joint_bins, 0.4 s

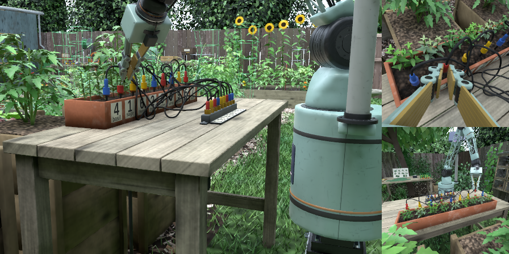R joints -23 23 137 81 -38 -29, 681 58 172, 57 -41 -71, -58 -82 1, 11. Torso joints 33. Camera 20 1204 228, 35 -92 -18, -93 -36 1

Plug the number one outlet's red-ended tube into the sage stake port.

134 131 122 126 130 123 0 128
